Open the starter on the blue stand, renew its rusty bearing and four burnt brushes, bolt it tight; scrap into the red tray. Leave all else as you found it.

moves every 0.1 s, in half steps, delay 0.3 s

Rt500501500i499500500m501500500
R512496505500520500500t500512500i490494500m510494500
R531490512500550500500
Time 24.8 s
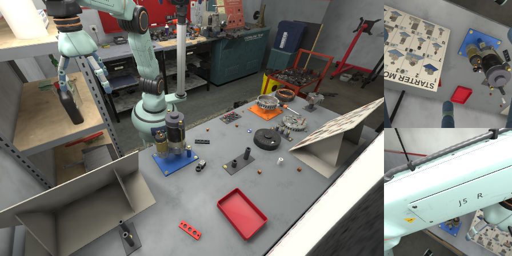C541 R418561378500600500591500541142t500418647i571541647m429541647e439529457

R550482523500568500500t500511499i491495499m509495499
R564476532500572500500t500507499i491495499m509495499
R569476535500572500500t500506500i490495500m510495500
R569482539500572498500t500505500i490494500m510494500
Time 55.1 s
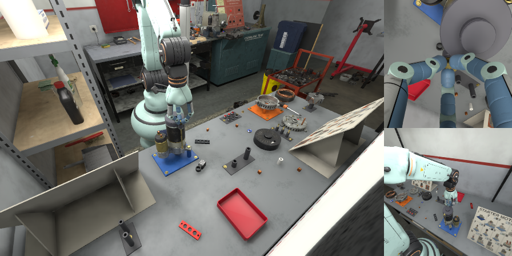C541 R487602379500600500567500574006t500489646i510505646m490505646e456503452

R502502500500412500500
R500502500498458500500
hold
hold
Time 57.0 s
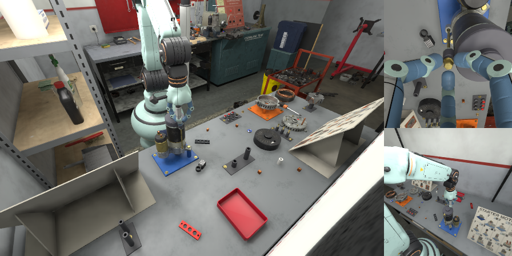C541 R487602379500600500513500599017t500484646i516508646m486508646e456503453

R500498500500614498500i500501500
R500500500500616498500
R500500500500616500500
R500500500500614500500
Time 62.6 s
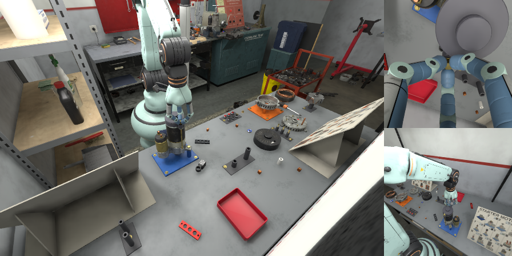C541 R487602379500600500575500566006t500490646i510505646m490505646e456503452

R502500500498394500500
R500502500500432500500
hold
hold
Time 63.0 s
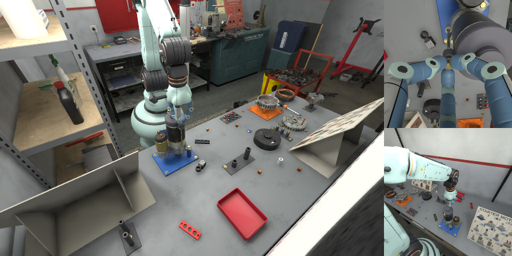C541 R487602379500600500498500600006t500490646i510505646m490506646e456503452

R502500500500500500500
Rt500506497i492496495m507497496
Rt500502499i497499499m502499499
Rt500499500i501501500m499500500
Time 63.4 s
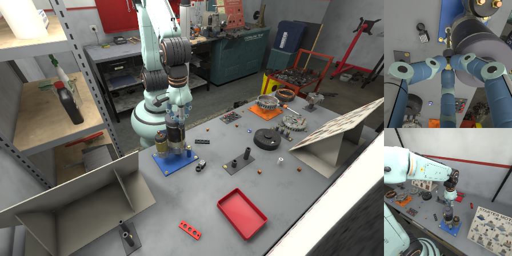C541 R487602379500600500478500598006t500490646i510505646m490506646e456503452

Rt500497500i503501500m497501500
Rt500496500i504502500m496502500
hold
Rm499501500
Rt500499500
R498500500500508500500
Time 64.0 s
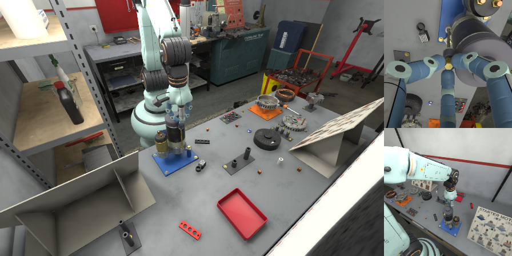C541 R487602379500600500478500598012t500487646i513507646m488507646e456503452

R498500500500548500500
R500500500500592500500
R500498500500612500500
R500498500500616500500
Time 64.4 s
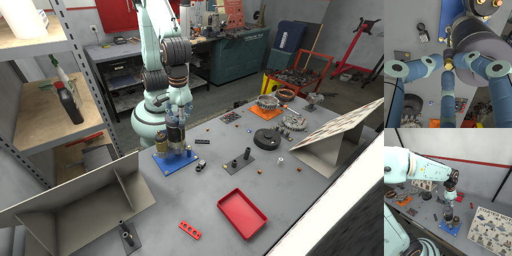C541 R487602379500600500481500598015t500485646i514507646m486508646e456503452

R500498500500614500500
R500498500500616500500
R500500500500616500500t500499500i500501500m499500500
R500500500500614500500t500498500
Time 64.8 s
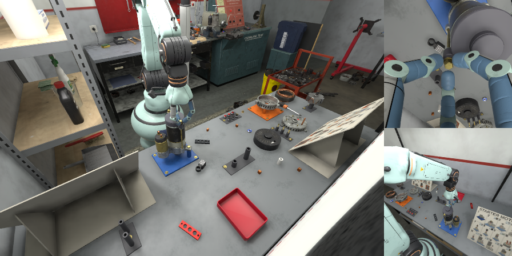C541 R487601379500600500554500584015t500485646i514507646m487508646e456503452

R500500500500616500500m499501500
R500500500500616500500i501501500
R500500500500614500500m499501501
R500500500500616500500
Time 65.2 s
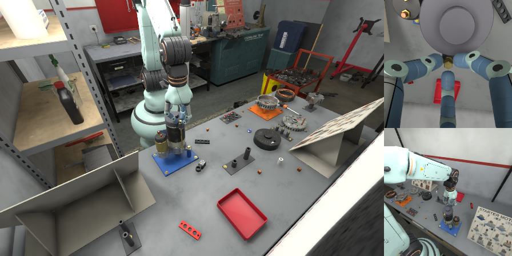C541 R487601379500600500599500512016t500484646i514508646m486508646e456503452

R500500500500614498500
R500500500500614498500
R500500500500614500500
R500500500500616500500
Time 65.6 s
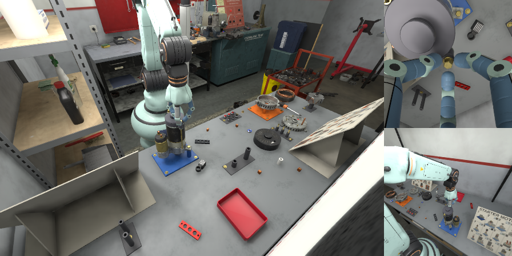C541 R487601379500600500573500432019t500483646i515509646m485509646e456503452

R500500500500616500500
R500500500500616500500
R500500500500616500500
R500500500500614500500
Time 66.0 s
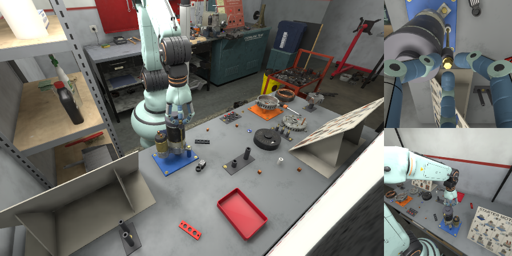C541 R487601379500600500495500400019t500483646i515509646m485509647e456503452

R500502500500616500500
R500502500500614500500
R500502500500614500500
R500502500500606500500
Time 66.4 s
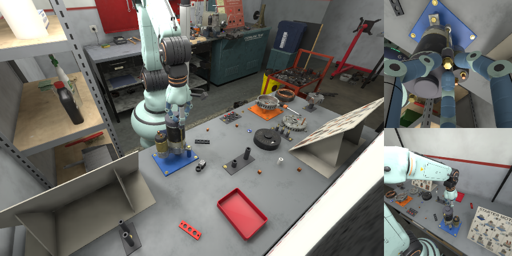C541 R487601379500600500420500440019t500483646i515509646m485509647e456503452

R502502500500566500500
R502502500500522500500
hold
hold
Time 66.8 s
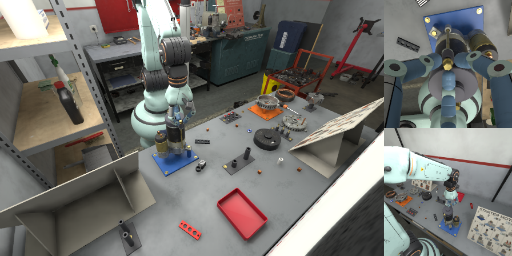C541 R487601379500600500402500520018t500483646i515509646m486509646e456503452

Rt500504500i496498500m503497500
Rm504497500
Rt500504500
Rt500504500i496498500m504498500
Rt500504500i496498500m500500501
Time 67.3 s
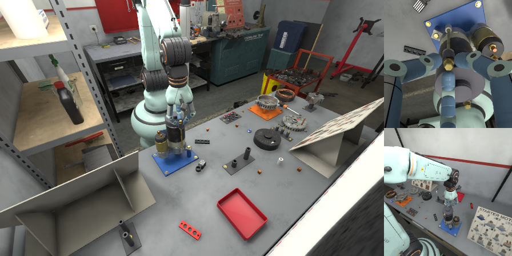C541 R487602379500600500405500530017t500483646i515509646m486509646e456503452

Rt500504500i496498500m499500500
Rt500501500i498499499m502499499
Rt500503498i494496496m507496496
Rt500506496i491494494m512493494
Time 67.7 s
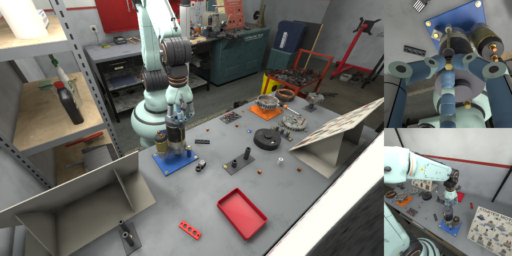C541 R487601379500600500405500530008t500489647i511506647m489506647e456503452

Rm511494494
R500500500500494500500
R500500500500452500500m510495495
R500500500498408500500t500506497i491495495
R500500500498388500500t500507497
R500500500500386500500i490494494m511495494
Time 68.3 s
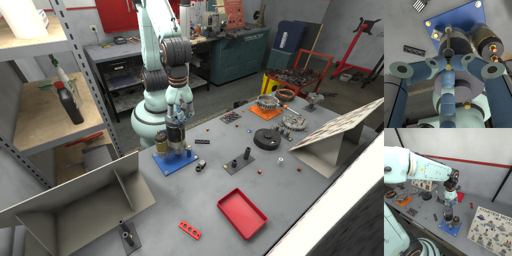C541 R487602379500600500404500528006t500490646i510506646m490505646e456503452

R500500498500386500500t500507496
R500500498500386500500
R500500500500386500500
R500500498500386500500
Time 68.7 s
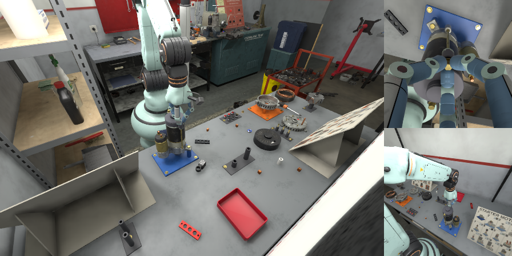C541 R487602379500600500411500454006t500490646i510506646m490505646e456503452

R500500498500386500500
R500500498500386500500
R500500498500386500500
R500500498500386500500
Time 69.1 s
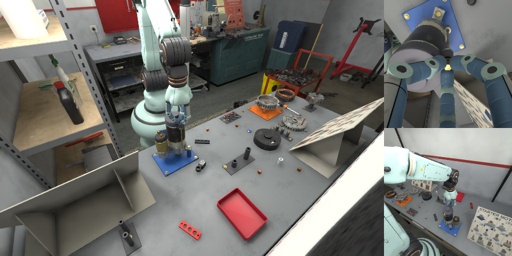C541 R487602379500600500478500402006t500489646i509505646m490505646e456503452

R500500498500388500500
R500500498500386500500
R500500498498384500500
R500500498498384500500
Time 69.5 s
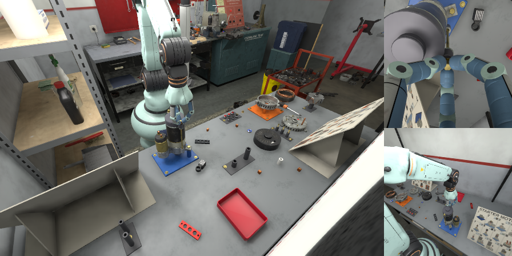C541 R487602379500600500560500420006t500489646i509505646m490505646e456503452

R500500498500384502500
R500500498500384502500
R500500498500386500500
R500500498500396500500
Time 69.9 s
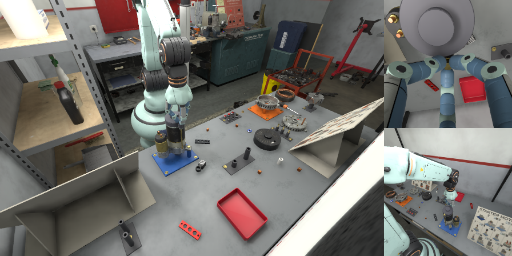C541 R487602379501600500600499494006t500489646i510505646m490505646e456503452

R500500498500434500500
R502498500500476500500
R500496500500496500500
R500494500
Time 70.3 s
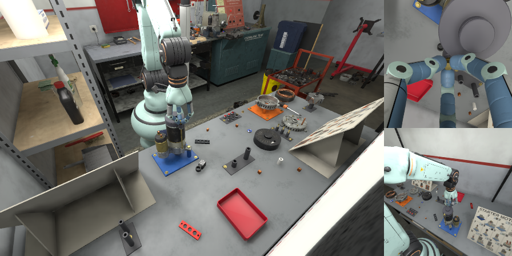C541 R487602379500600500571500570006t500489646i510505646m490505646e456503452

R500494500
R500492500
R500488500
R500486500
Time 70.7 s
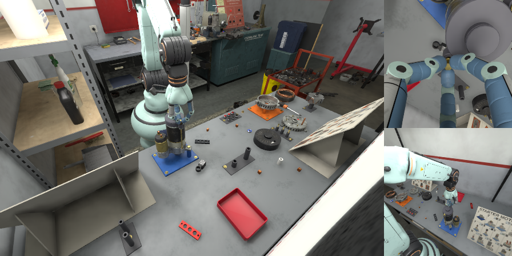C541 R487601379500600500563500578006t500489646i510505646m490505646e456503452

R500490500
hold
hold
hold
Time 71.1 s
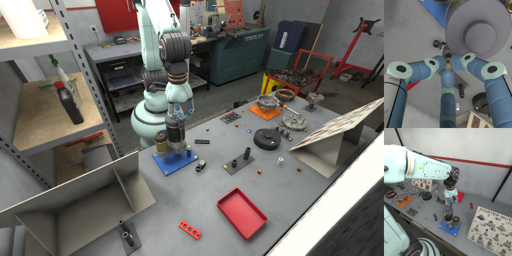C541 R487598379500600500563500578006t500489646i510505646m490505646e456503453

R500478500
R500454500
R500432500
R500416500
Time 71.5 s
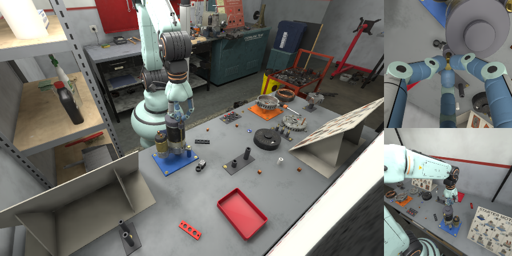C541 R487598379500600500563500578006t500489646i510505646m490505646e455503453

R500406500
R499402498
R496400491
R490410479500504500500
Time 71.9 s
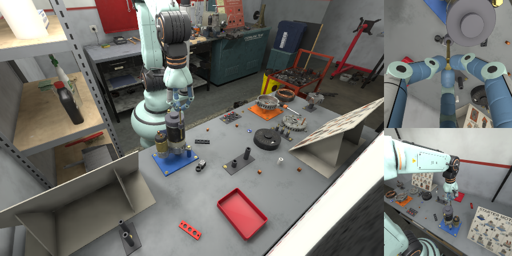C541 R487584379500600500563500578006t500489646i510505646m490505646e454503457

R477442448500526500500
R465478420502550500500
R458508406502562500500
R458526408500562500500
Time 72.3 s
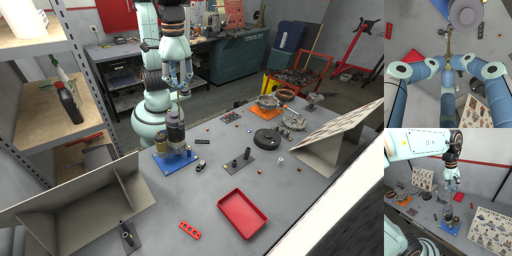C541 R486563377500600499564500577006t500489646i510505646m490505646e454503458

R461536413498562501500
R461542413498564501500
R463544413498562500500t500508496i489496494m509494495
R462544415500562500500
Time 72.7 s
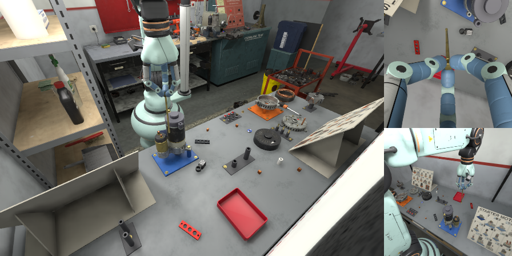C541 R477562359500600501590499544006t500489646i510505646m490505646e458505443

R460544415500562502500
R461544413498562501500
R462542415498562500500
R462544415498562500500
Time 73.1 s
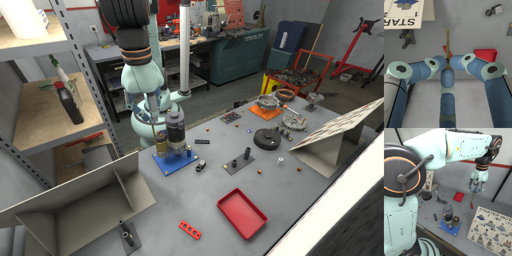C541 R469571340500600501600500498006t500489645i509506646m490505646e459510426

R460544415498560501500
R462542415500560502500i491495495m511495495
R462544415500562500500
R463546420498562500500
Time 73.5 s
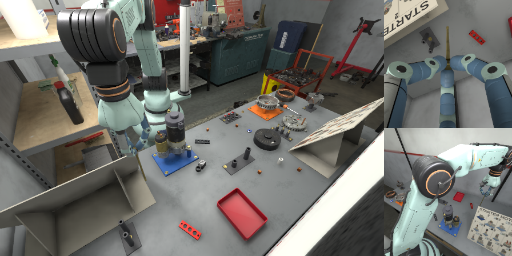C541 R460581321500600500588500452006t500489645i509506646m490505646e457520407

R467546431498562500500
R475542447498562500500
R487538468498562501500
R496532489498558501500
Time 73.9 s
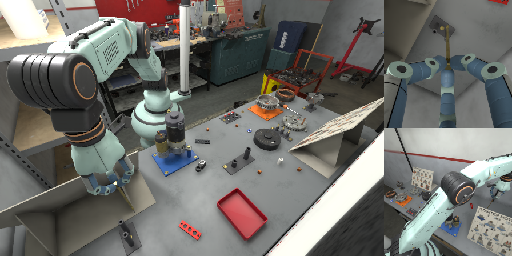C541 R451591302500600501556501417006t500490645i510506646m490505647e453537388

R500520498500536500500
R500506500500512500500
hold
hold
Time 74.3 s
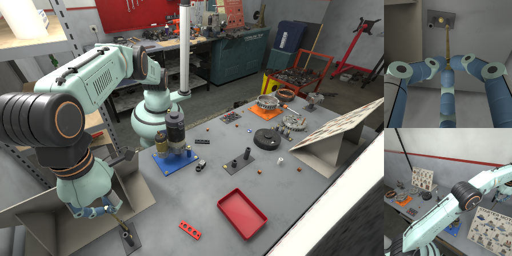C541 R448599295500600500514500401006t500490645i510506646m490505647e451547381

R497502497
R492506492
R488508489m511494493
R490506490
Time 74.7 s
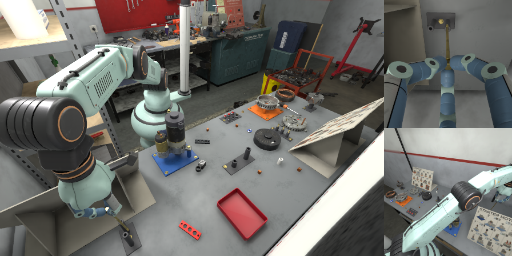C541 R448600295500600500508500400006t500490645i510506646m490505647e451547381

R495502495
R499500498
hold
hold
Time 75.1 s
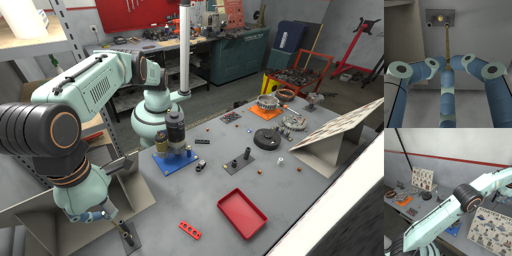C541 R446602293500600500508500400006t500489645i510506646m490505646e450551379

R503502503
R507506506
R505510505
R501514502
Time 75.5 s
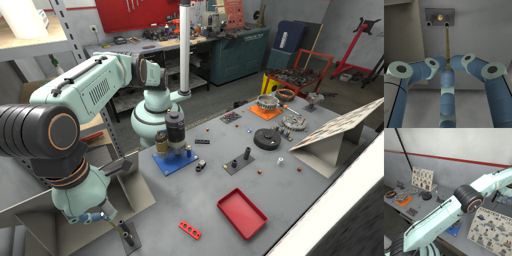C541 R445602292500600500508500400006t500489645i510506646m490505646e450552378

hold
hold
R500500500
hold
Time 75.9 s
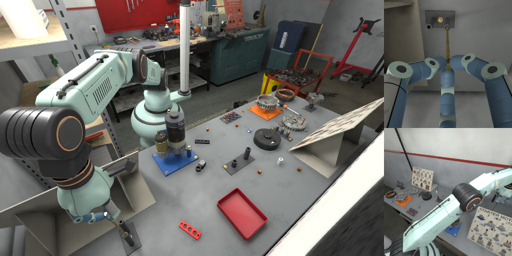C541 R446604293500600500508500400006t500489645i510506646m490505646e450549380

R500504500
R501518502
R503534505
R505548505
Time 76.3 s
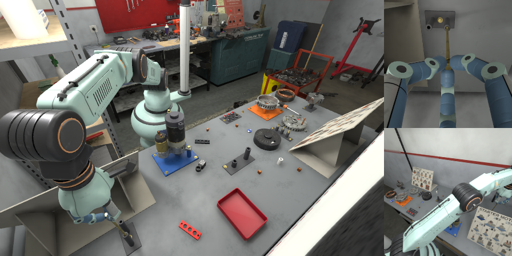C541 R446604293500600500508500400006t500489645i510506646m490505646e450549380

R503560505
R501560502
R500552502
R500538500
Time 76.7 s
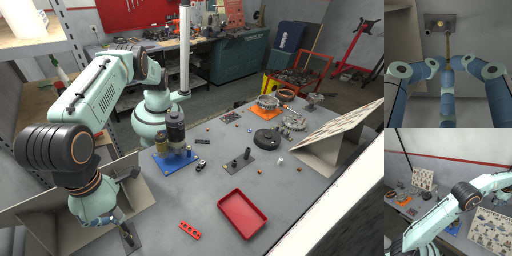C541 R447613294500600500508500400006t500489645i510506646m490505646e451547381

R500526500
R500514500
hold
hold
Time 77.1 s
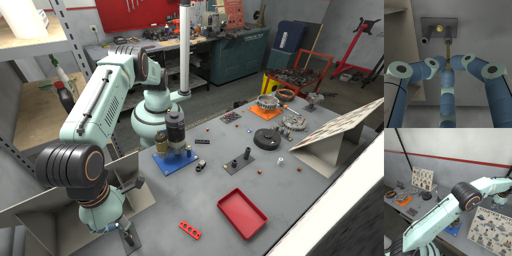C541 R447623294500600500508500400006t500489645i510506646m490505646e451548380

Rt500504498i495497497m506497497
R500498500t500501500i499500500m501500500
Rt500498500i502501500m498501500
R500494500t500496500i503502500m496502500
R502476500t500496499i503502499
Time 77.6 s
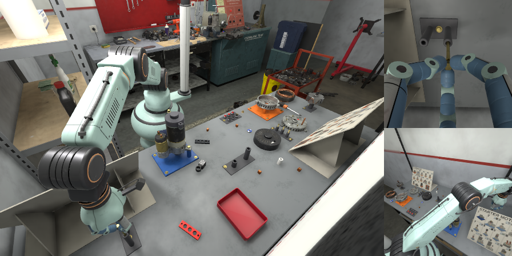C541 R447624294500600500508500400006t500489646i510506646m490505646e451548380

R503456505500504500500t500497500i503502500m497502500
R505440522498520500500t500498500
R509430539500536500500t500498501i502501501m498501500
R512422554500544500500t500498501m499501500
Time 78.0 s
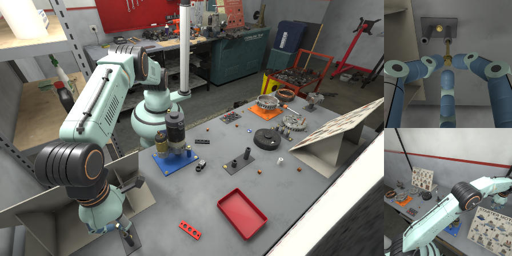C541 R447620295500600500508500400014t500485645i513507646m487507646e451548381

R516424565500546500500
R517428568500546500500
R516434572502546499500t500499500
R518452580502546499500
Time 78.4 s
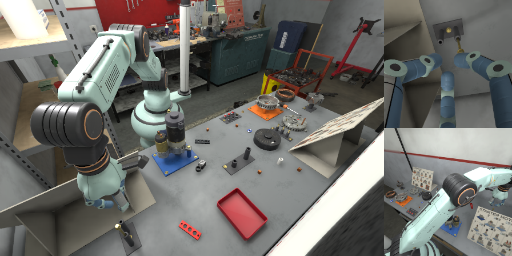C541 R449605304500600499481499402018t500483646i515509647m485508646e452536389

R521474589502546500500
R523488596502546500500
R525494598502546500500
R525498596500546500500
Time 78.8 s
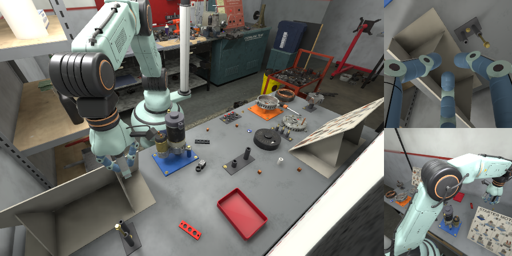C541 R454593321500600499448499415019t500482646i515509647m485509646e455521405

R525498598500546498500
R525498598502546499500
R523498598502546500500
R523498598502544500500
